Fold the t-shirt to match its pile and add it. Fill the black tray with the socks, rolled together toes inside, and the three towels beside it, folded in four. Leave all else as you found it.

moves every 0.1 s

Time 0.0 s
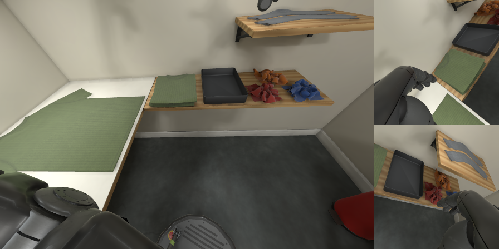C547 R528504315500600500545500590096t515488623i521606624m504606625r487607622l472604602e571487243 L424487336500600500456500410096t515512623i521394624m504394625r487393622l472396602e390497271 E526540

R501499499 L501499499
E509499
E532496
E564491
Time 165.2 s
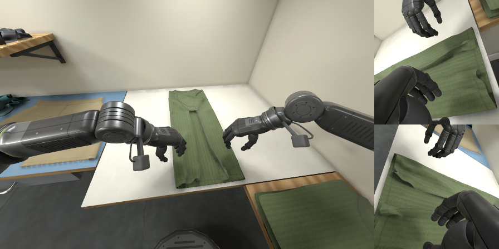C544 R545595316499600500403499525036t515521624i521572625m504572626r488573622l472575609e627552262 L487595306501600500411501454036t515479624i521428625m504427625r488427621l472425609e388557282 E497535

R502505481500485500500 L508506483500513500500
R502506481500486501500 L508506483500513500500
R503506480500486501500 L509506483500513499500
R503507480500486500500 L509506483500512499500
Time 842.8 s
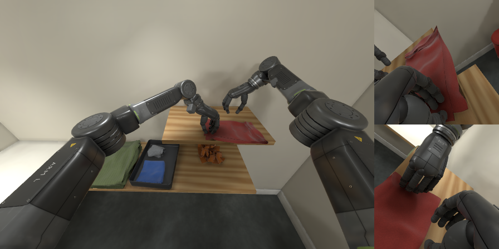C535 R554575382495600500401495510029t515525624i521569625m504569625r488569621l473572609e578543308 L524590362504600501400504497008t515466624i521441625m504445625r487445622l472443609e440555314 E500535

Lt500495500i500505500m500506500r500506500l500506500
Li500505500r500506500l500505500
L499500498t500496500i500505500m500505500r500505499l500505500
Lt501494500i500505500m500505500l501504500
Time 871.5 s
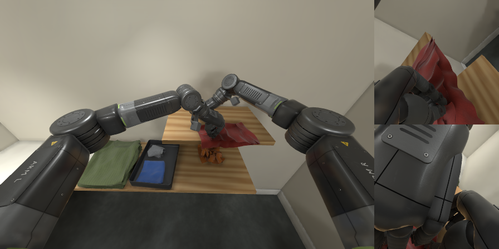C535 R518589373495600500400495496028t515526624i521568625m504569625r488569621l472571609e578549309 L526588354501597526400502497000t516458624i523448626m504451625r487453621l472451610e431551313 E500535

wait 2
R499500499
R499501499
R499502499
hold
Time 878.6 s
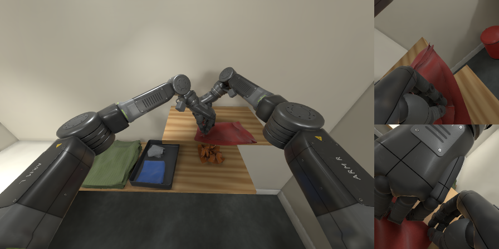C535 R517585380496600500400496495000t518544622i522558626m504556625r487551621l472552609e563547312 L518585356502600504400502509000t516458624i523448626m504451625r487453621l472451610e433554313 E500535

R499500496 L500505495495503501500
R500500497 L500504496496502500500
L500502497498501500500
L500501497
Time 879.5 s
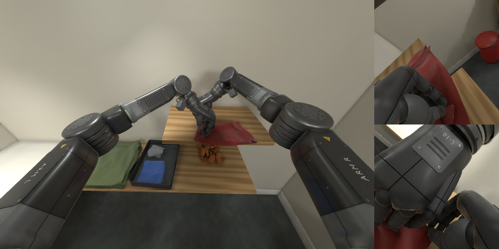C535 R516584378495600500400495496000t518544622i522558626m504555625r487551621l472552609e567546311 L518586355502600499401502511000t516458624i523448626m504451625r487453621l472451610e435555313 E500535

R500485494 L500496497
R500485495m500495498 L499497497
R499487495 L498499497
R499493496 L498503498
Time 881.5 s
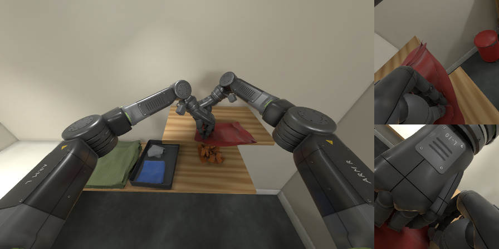C535 R516589378495600500400495496000t517544622i521558626m504553624r487550621l472551609e571549311 L518590355501600499401501511000t516458624i523448626m504451625r487453621l472451610e434556313 E500535

hold
hold
hold
L499500498501498500500t501484494i497510496m501503498r500497501l500498500
L499500497501495499500t500499498i498498499m500492500r500492500l498489501
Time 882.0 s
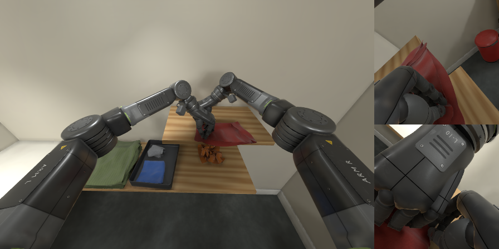C535 R516589378495600500400495496000t518544622i521558626m504553624r487550621l472551609e570549311 L518590354502600500400502509000t515458624i523447626m504451625r487452622l472450610e434556313 E500535

L499500497501493499500t500516500i499484500m500483500r498475502l499477501
L499500497500492500500t500522501i499481500m500479501r499477500l501477500
L499499498500492500500t500523501i499482499m500481500r501483500
L499499499500492500500t500514500i498484498m500486500r502493499
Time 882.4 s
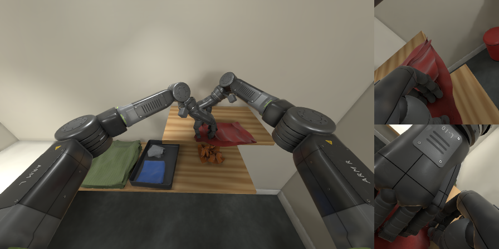C535 R516589378495600501400495496000t517544622i521558626m504553624r487550621l472551609e571549311 L518590354502600500400502500030t515476624i521431626m504431625r486429622l472427610e431556313 E500535

L499500499500492500500t500508500i499489498m500495500l500497499
L499500498500492500500t500505500i500498500
L499499497500492500500i501503501
L499499498500492500500t501495500i501501501r500502500l500502500
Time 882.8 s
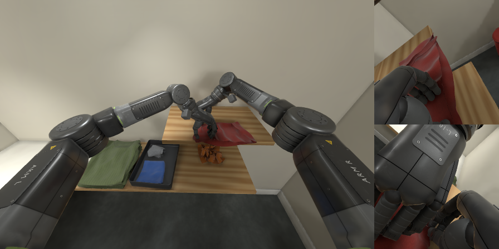C535 R516589378495600501400495496000t517544622i521558626m504553624r487550621l472551609e570549311 L518590354502600500401502489042t514482624i521424625m504426625r488427622l472424609e428555313 E500535

L498499498500492500500t501487498i500503500m500501499
L499499498500492500500t502479496i500505499m500504499
L499499497500492500500t501483496i500507499e495494499
L499499498501493500500t501493499i500504500m500503500r500502500l500502500
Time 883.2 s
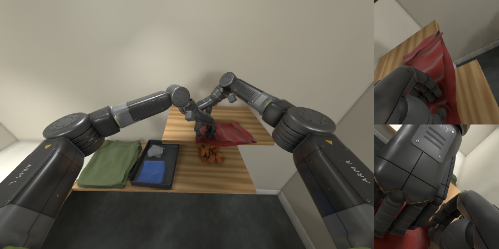C535 R516589378495600500400495496000t517544622i521558626m504553624r487550621l472551609e570549311 L517590353501600500403502476018t516463621i521430624m504429624r488429622l472426609e426554312 E500535

L499496498501495500500t500501501i500501500m500502500r500503500l500503500
L499494498500497499500t499505502i500499500r500504500l500504500
L497491498502494495500t499505502i500499500
L495489497503489491500t499515503i500497501m500496501r500495500l501495500
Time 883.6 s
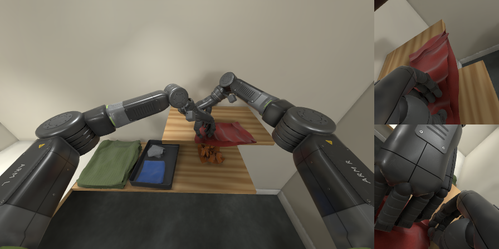C535 R516589378495600500400495496000t517544622i521558626m504553624r487550621l472551609e570549311 L517588353505600502405506469022t515467623i521429625m504431624r488432622l472430609e423552311 E500535

L492489494504486490500
L492491493504486491500t500510501
L495494494503491494500t500504500
L498497497501496497500
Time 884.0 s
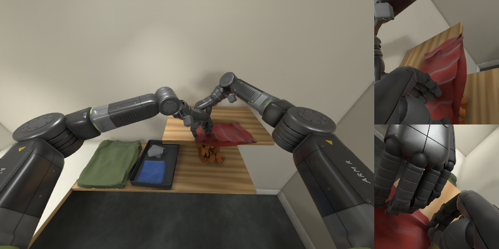C535 R517589378495600501400495496000t517544622i521558626m504553624r487550621l472551609e571549311 L515585352515598508412517455037t515479624i521427625m504427625r488426622l473424609e414552309 E500535

hold
hold
hold
L498499497501498499500t500505500i500495500m500495500r500495500l500495500
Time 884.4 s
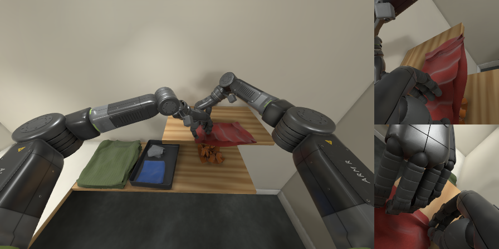C535 R516589378495600500400495496000t517544622i521558626m504553624r487550621l472551609e570549311 L515585352516598508413518455038t515480624i521427625m504427625r488426622l473424609e414552308 E500535

L496499495501495499500t500511500i500489500m500489500r500489500l500492500
L494500493502492498500l500490500
L493500493502490497500e489495495
L492501493502489496500
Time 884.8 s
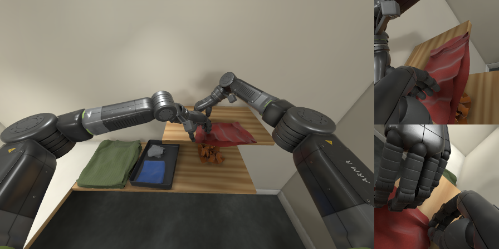C535 R517589378495600500400495496000t517544622i521558626m504553624r487550621l472551609e571549311 L513586350518598513419522445058t515490624i521416625m504416625r488416622l473413609e410551307 E500535

L492501494502488497500m500499500
L493502495503489497500
L493503495503489496500
L492506496504489496500
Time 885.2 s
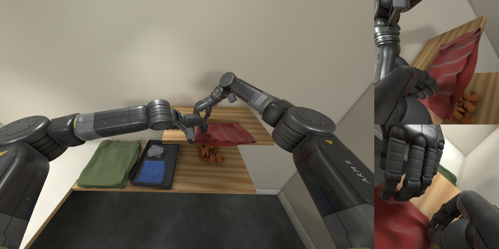C535 R516589378495600501400495496000t517544622i521558626m504553624r487550621l472551609e571549311 L510587349520596518428527436059t515490624i521416625m504416625r488416622l473413609e406552305 E500535

L492507496504490496500
L493508497505492496500
L495508497504493496500
L496507498503494497500
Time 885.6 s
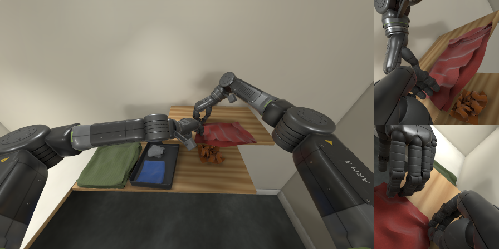C535 R517589378495600501400495496000t517544622i521558626m504553624r487550621l472551609e571549311 L507590348523594526439535429060t515491624i521416625m504416625r488416622l473413609e403558304 E500535

L498504498502496498500
L499502498
L500500498501499500500
hold
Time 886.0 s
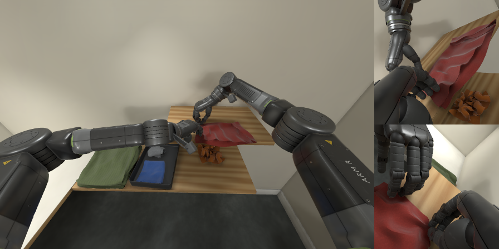C535 R517589378495600500400495496000t517544622i521558626m504553624r487550621l472551609e571549311 L507591348523593529442537427060t515491624i521416625m504416625r488416622l473413609e403560304 E500535

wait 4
L501499499
hold
hold
L500499499
hold
hold
L500503499
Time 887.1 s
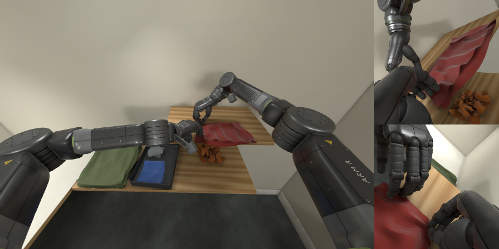C535 R516589378495600501400495496000t517544622i521558626m504553624r487550621l472551609e570549311 L507591348523593529442537428060t515491624i521416625m504416625r488416622l473413609e403560304 E500535

L500507499
L500508499
hold
R500499497 L499501498502500499500
